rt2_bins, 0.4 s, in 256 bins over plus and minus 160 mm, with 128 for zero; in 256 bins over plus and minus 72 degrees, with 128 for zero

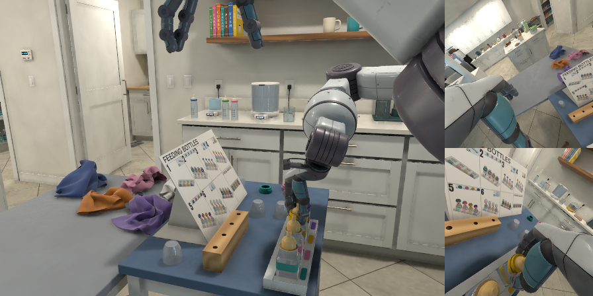R 593 -134 109, 0 0 -100, 44 -90 0, 46, tips 21 22 153, 30 89 154, 6 89 154. L 715 213 568, 0 0 -100, -100 0 0, 119, tips 22 14 152, 30 -130 154, 6 -130 154. Base. Camera 529 785 535, 29 -93 -25, -96 -29 -2

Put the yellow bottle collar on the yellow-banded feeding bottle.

0 128 128 128 128 128 128 153 126 110 131 129 140 130 128 135 129 128 128 128 128 128 128 0 128 128 128 128 128 128 128 128 128 128 128 128
